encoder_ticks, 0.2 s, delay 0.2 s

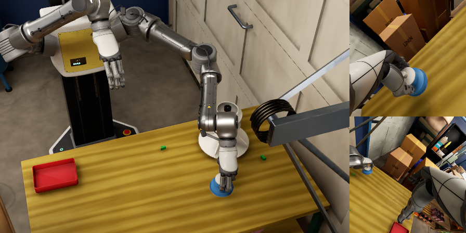R joints 118 39 -58 67 -100 102 -127, 615 12 527, 0 0 -100, 100 0 0, 104, tips 9 -10 133, 25 112 135, 7 113 135, -11 113 131. L joints 78 49 -75 59 84 -48 13, 869 326 112, -1 0 -100, -97 26 1, 44, tips 13 -19 134, 26 -80 135, 6 -80 135, -11 -47 60. Torso joints 629. Base. Camera 1828 -244 1544, -66 26 -70, 35 94 1
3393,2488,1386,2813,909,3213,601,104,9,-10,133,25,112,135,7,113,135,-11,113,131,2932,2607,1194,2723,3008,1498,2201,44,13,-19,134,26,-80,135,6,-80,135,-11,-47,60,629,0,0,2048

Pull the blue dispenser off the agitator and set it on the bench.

3393,2488,1386,2814,909,3213,601,104,9,-10,133,25,112,135,7,113,135,-11,113,131,2903,2502,1209,2563,3017,1540,2119,29,14,-61,119,23,-57,129,6,-59,128,-11,-47,60,629,0,0,2048
